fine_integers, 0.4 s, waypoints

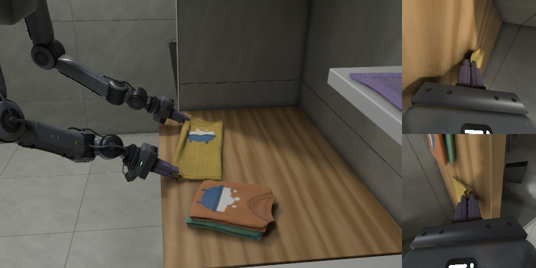R 482 -158 824, 88 0 -47, -47 0 -88, 7. L 550 223 825, 88 0 -47, 47 0 88, 6. Base. Camera 449 -1208 1484, 10 89 -45, 99 -11 0
48226,-15826,82419,-15612,15584,-9395,687,54977,22348,82456,15626,15641,9397,564,0,0,0

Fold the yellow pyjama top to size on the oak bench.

48076,-15857,82645,-15648,15689,-9273,1987,54830,22347,82639,15663,15714,9352,2262,-5,16,0
